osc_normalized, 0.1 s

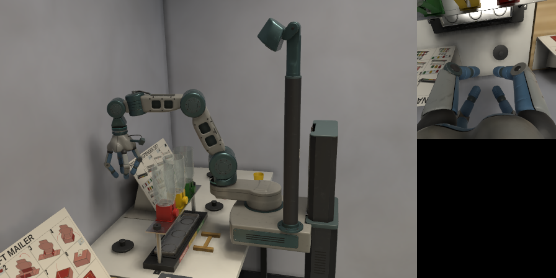R 595 127 292, -1 0 -100, 77 63 -1, 46, tips 0 -32 157, 32 0 158, 0 32 158, -32 0 158. Base. Camera -183 1470 851, 29 -92 -28, -96 -29 -4

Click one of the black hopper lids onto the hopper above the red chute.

[0.042, 0.071, -0.144, 0.005, 0.001, -0.027, 0.42, 0.000, 0.000, 0.000, 0.000, 0.000, 0.000, 0.000, 0.000, 0.000, 0.000, 0.000, 0.000, 0.000, 0.000, 0.000]
